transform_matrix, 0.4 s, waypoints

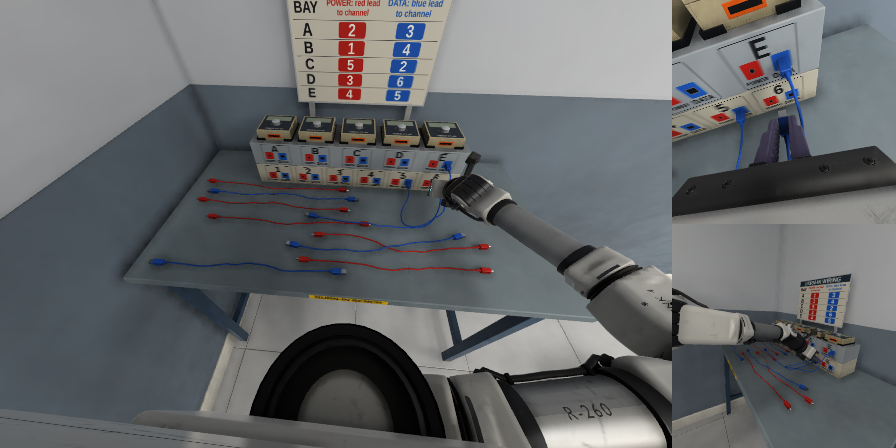R 803 -272 85, 79 -9 -61, -12 -99 0, 14. Base. Head 5 50. Camera 247 7 545, 64 6 -76, 9 -100 0
matrix: 0.606 -0.116 0.787 0.803 -0.067 -0.993 -0.094 -0.272 0.792 0.004 -0.610 0.085; gripper: 0.014
base: 0.000 0.000 0.000
head: 0.088 0.871

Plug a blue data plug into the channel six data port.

matrix: 0.610 -0.001 0.792 0.837 0.002 -1.000 -0.003 -0.296 0.792 0.003 -0.610 0.047; gripper: 0.000
